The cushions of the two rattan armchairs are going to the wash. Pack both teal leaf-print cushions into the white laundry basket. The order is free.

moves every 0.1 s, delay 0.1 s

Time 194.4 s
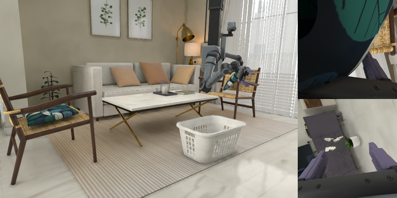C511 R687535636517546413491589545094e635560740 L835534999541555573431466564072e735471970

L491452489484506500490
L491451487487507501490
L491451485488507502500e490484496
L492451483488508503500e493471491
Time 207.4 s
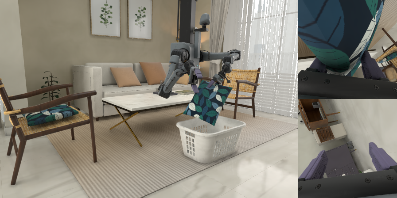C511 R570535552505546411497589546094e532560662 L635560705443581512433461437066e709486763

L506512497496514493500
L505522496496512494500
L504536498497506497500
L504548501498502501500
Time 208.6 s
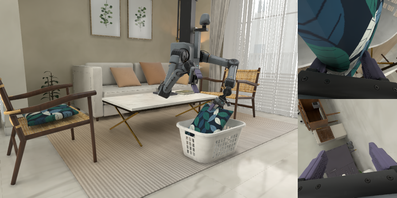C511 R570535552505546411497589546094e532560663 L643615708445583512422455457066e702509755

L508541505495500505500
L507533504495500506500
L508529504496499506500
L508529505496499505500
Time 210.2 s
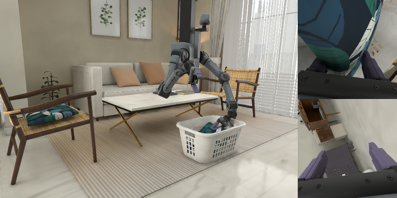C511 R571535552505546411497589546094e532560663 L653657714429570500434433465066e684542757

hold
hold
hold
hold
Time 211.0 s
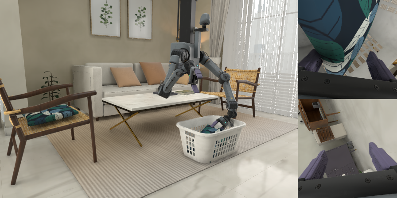C511 R570535552505546411497589546094e532560663 L653657714429570500434433465094e684542757

L518482501
L522477501
L521470501
L518463501500500501500e525475513
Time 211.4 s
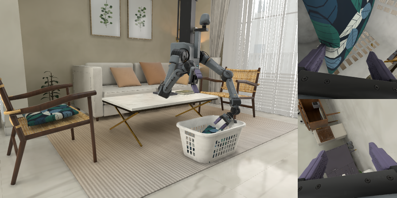C511 R570535552505546411497589546094e532560663 L661648714429570499434433466094e691535759

L515457501
L511452501
L506449501500500502500
L501449500500500504500
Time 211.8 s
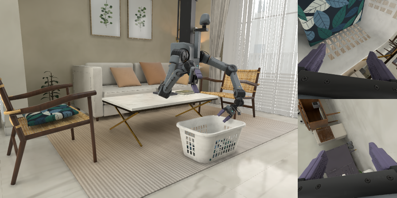C511 R570535552505546411497589546094e532560663 L667628714429570499435433466094e703522766

L496449500500500505500
L494448500500500506500
L494448500500501506500
L494448501501501506500
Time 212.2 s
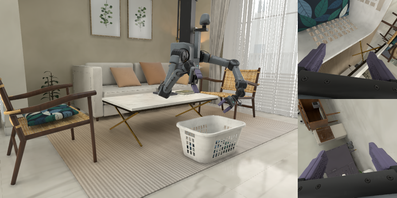C511 R570535552505546411497589546094e532560663 L665604714424565499440428466094e711509775

L494448501501500506500
L494449500500500506500
L494449500500500505500
L494448500500500505500
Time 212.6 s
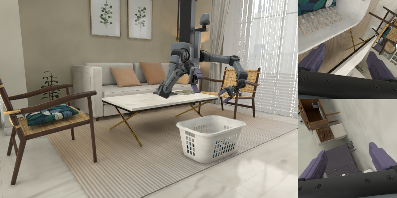C511 R571535552505546411497589546094e532560663 L663581715419559499445424465094e715499782

L495448500500501506500
L496448500500501506500
L495448500500500505500
L495448500500500505500e502482513
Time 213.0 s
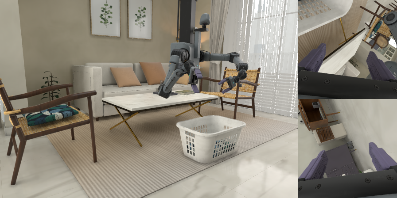C511 R570535552505546411497589546094e532560663 L661558715415552499451420466094e717491788

L495448500500500506500e502483512
L496450500500500506500
L497457500500500504500
L497467500500501503500
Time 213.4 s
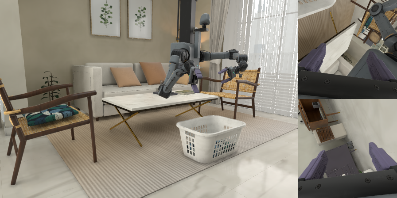C511 R570535552505546411497589546094e532560662 L659535715411546499457416466094e717484794

L498483500
L499495500
L500500500500500501500
hold
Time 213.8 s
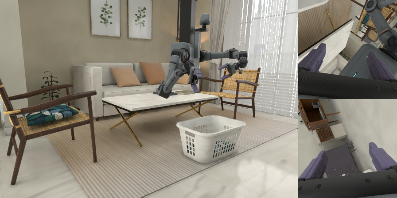C511 R570535552505546411497589546094e532560662 L658528715410544500459416466094e717482795

hold
B496501499
B489501496
B481501493
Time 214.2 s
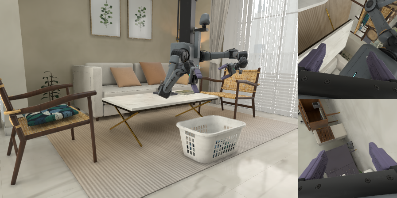C511 R570534553505546411498589546094e532560663 L658528715410544500459415466094e717482796

B473501490
B465501488
B459501486
B453502484
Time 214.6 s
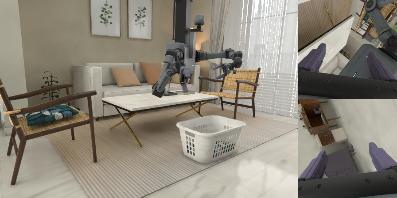C511 R552535562502546411499589546094e520560672 L645529721410544503458415467094e709482799

B447502481
B443502479
B439503478
B435503477
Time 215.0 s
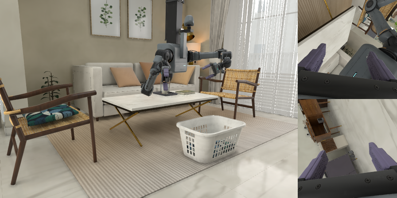C511 R521535579496546411502589546094e497560690 L624529733410544508456415470094e693482806

B433503477
B432503476
B431503476
B431503475
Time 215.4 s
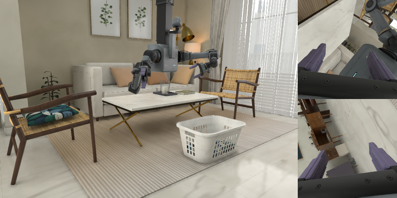C511 R485535604490546412505589546094e469560715 L598529749411544515454415473094e673482817

B433503476
B435503477
B438503478
B442503479
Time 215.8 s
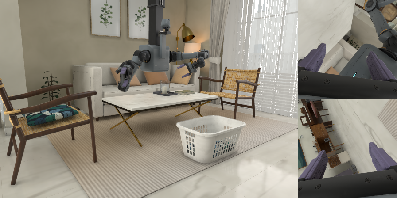C511 R450535631483546413508589545094e443560743 L574529767413544522452415477094e654482829

B447502481
B452502483
B458502485
B465501488
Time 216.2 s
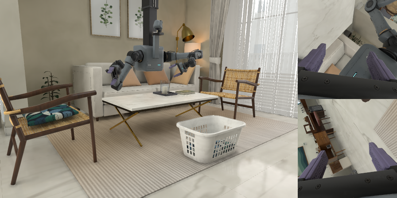C511 R425535653478546414511589545094e423560767 L556529783414544526451415480094e639482840

B472501490
B479501492
B486500495
hold
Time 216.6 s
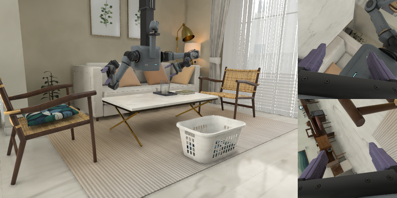C511 R412535665476546415512589544094e413560781 L548529791415544529450415481094e631482847

hold
hold
hold
hold
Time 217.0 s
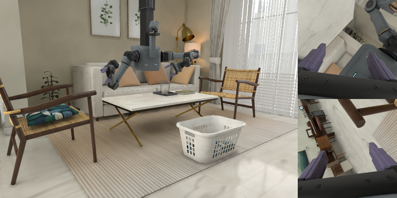C511 R413535665476546414512589544094e412560782 L548529790415544529450415481094e630482847

hold
hold
hold
hold
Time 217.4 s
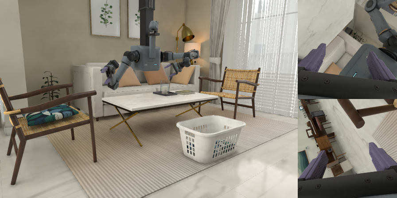C511 R412535666476546415512589544094e412560782 L548529791415544529450415481094e630482847

hold
R490507506500503499500
R479515512499506498500
R470521517499509498500
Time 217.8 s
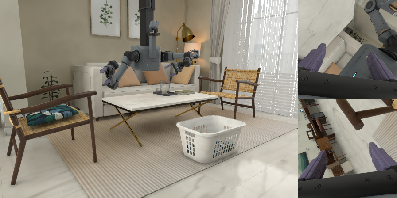C511 R409537667473546415515589544094e411560784 L548529790415544529450415481094e630482847

R464524520499511498500
R462526521499511498500
R463527520499511498500
R464528520499511499500
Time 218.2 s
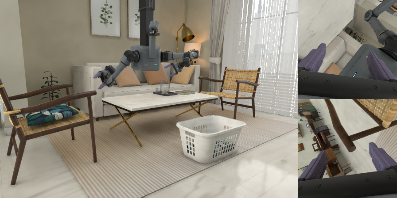C511 R394548676462546420524589539094e399555801 L548529791415544529450415481094e630482847

R465529521500511499500
R465530522500512500500
R466530522501511501500
R466530521501511501500
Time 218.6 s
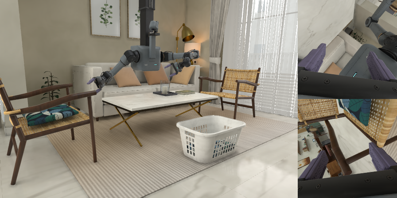C511 R378561686449546427531589534094e391548813 L548529791415544529450415481094e630482847

R467531521501511500500
R468532522501511501500
R469533523502511501500
R470532524502511501500
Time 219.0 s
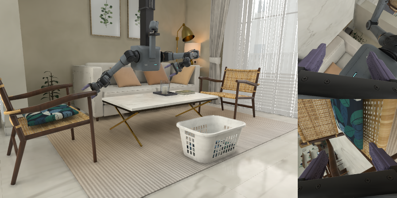C511 R363575696437547438536588530094e388544818 L548529791415544529450415481094e630482847

R471531524502511501500
R475527520502509502500
R482521515501507501500
R490511508501504500500
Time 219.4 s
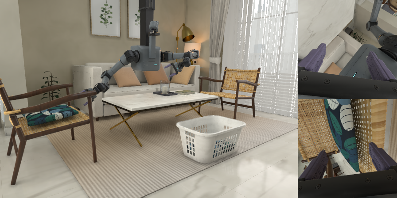C511 R352588705428547449538588527094e388543819 L548529791415544529450415481094e630482847

hold
hold
hold
hold
R493504490
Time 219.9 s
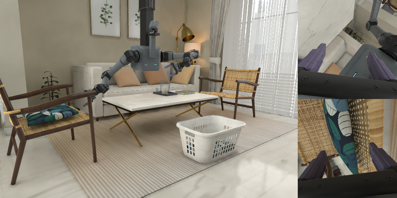C511 R350590707427547451539588526094e388544819 L548529791415544529450415481094e630482847

R485509479
R477512471
R472514469
R469514472
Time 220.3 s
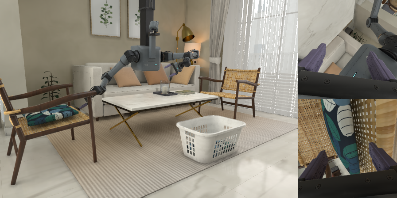C511 R342594697427547451539588526094e390547812 L548529791415544529450415481094e630482847

R469512477500500500500
R471510481
R474508483
R477506485
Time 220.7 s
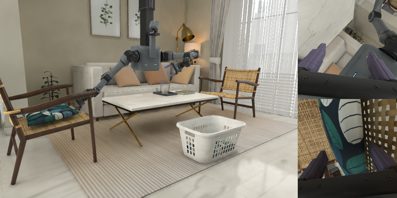C511 R328600687426547451539588526094e391548799 L548529791415544529450415481094e630482847

R481504487
R485503489
R489503492
R494501496
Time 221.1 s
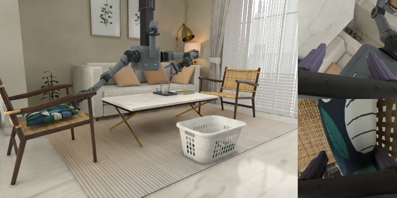C511 R320601682427547451539588526094e392547789 L548529791415544529450415481094e630482847

hold
hold
R499500500500500500460
R499500500500500500460
R499500500500500501460
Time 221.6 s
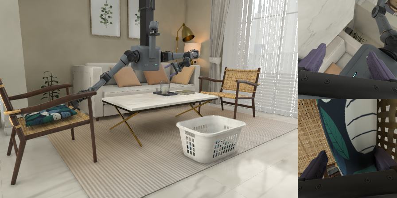C511 R320602681427548451540588526094e392546787 L548529791415544529450415481094e630482847

hold
hold
R499499499500500500460
R499499499500500500460
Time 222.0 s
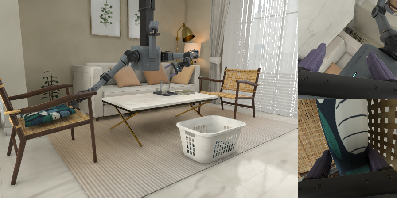C511 R320602682426547451539588527068e392546787 L548529791415544529450415481094e630482847

R499499499500500500490
R499500499500500500490
R499500500500500500490
R499500500500500500490
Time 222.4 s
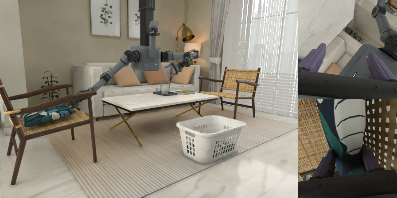C511 R320602681427547451539588527056e392546787 L548529791415544529450415481094e630482847

R499500500500500500490
R499500499500501500490
R499500499500501500490
R500499499500500500490
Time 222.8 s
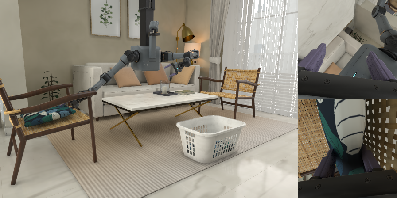C511 R319602681426547452539588526055e392546787 L548529791415544529450415481094e630482847

hold
hold
R499500500500500500490
R499500500500500500490
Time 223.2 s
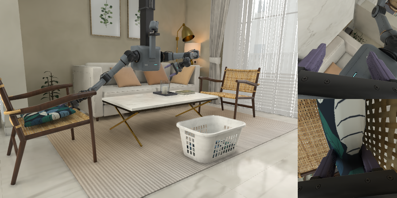C511 R319602681426547452539588527054e392546787 L548529791415544529450415481094e630482847

R499500500500500500490
hold
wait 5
R497490498502500496500
R496478497505500492500
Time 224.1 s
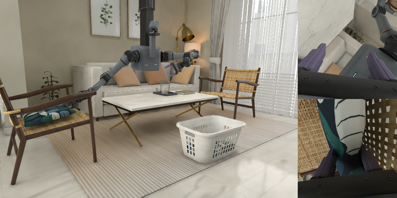C511 R319602681427548452540588527053e392546787 L548529791415544529450415481094e630482847

R494467496508500488500
R494459495509500486500
R495454495510500486500
R495453496510501486500
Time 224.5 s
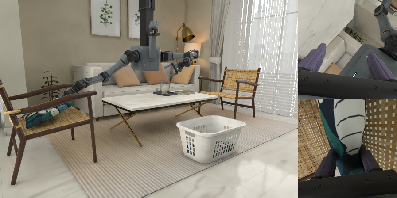C511 R317586680438567459555575537053e389543785 L548529791415544529450415481094e630482847

R495452496510501487500
R495451495510500488500
R495448495508500489500
R496447497506500491500
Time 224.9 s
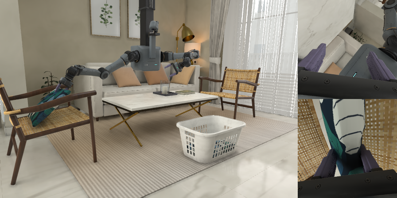C511 R315566679454584470569554547053e388532769 L548529791415544529450415481094e630482847

R498448498506501493500
R499449499506501494500
R500448500505500495500
R502447500503500496500
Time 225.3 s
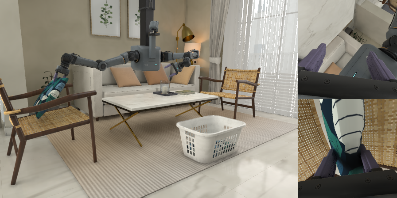C511 R315543678465591479576541551053e387512757 L548529791415544529450415481094e630482847

R503447502502500498500
R504449503501501499500
R504458503
R503467503
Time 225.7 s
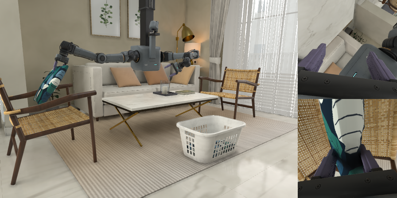C511 R317521679469593482578536552053e387495753 L548529791415544529450415481094e630482847

R501482501
R500493499
R499498499500500501500
hold
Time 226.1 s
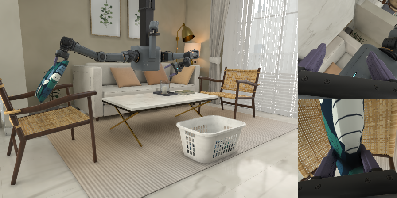C511 R318515680470594482578535552053e387492752 L548529791415544529450415481094e630482847

hold
hold
hold
R499498498499500502500
hold
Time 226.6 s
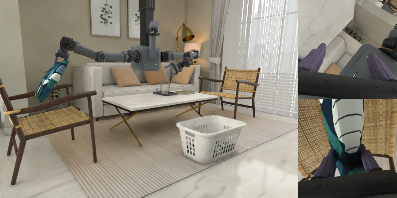C511 R317515680470594482578535552053e387492752 L548529791415544529450415481094e630482847

R500498499 B503505497
B509516491
B516529485
B522540479
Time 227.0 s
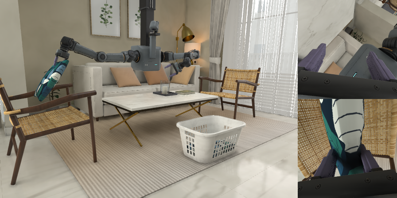C511 R317514683468593482578537551053e389493754 L549529790415543530450415482094e634482846

B526546475
B527547475
B525543477
B520535481
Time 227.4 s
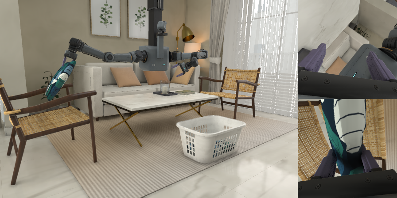C511 R330516698468593484582536545053e405493764 L569529789418544536448416485094e655482839

B513523487
B505510494
B501506499
B499511501
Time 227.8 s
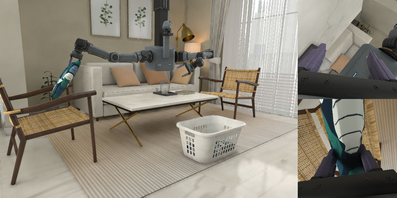C511 R337516707467593486584536541053e414493769 L580528787419544539448416488094e667482833

B499522502
B500533502
B501542502
B501549502
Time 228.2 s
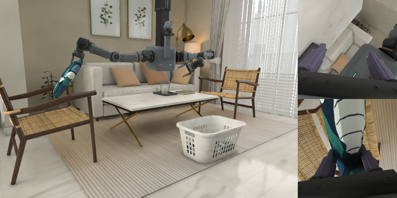C511 R343514710466593486583537542053e422493773 L585529792419543539448415488094e675482838

B501556502
R497497499 B501560502
B501563503
B501565503
